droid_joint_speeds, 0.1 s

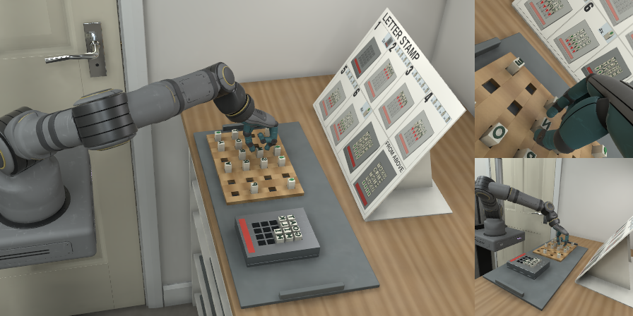R joints 52 58 80 108 84 -52 -114, 550 65 43, 0 0 -100, 100 -1 0, 11, tips 13 23 104, 13 56 105, 6 37 62. Torso joints 534. Base. Camera 231 -1017 913, 19 76 -63, 98 -22 3

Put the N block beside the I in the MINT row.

[0.00, 0.00, 0.00, 0.00, 0.00, 0.00, 0.00, 0.93, 0.000, 0.000, 0.000, 0.000, 0.000, 0.000, 0.000, 0.000, 0.000, 0.000, 0.000, 0.000, 0.00]
